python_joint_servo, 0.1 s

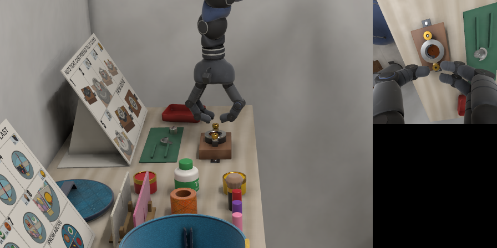R joints 125 49 -125 108 -76 19 156, 724 -360 874, -1 0 -100, 98 -19 -1, 20, tips 0 -22 159, 15 21 160, -15 21 160. Torso joints 504. Base. Camera 496 1182 1459, 19 -92 -36, -98 -18 -5
arm.servo_j([2.185, 0.849, -2.189, 1.891, -1.325, 0.334, 2.718])
arm.gripper.move(0.020)
arm.move_thumb(0.000, -0.022, 0.159)
arm.move_index(0.015, 0.021, 0.160)
arm.move_middle(-0.015, 0.021, 0.160)
torso.move(0.504)
base.move(0.000, 0.000, 0.000)

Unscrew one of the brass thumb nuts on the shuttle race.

arm.servo_j([2.180, 0.848, -2.187, 1.892, -1.325, 0.327, 2.746])
arm.move_thumb(0.000, -0.023, 0.158)
arm.move_index(0.015, 0.020, 0.159)
arm.move_middle(-0.015, 0.020, 0.160)
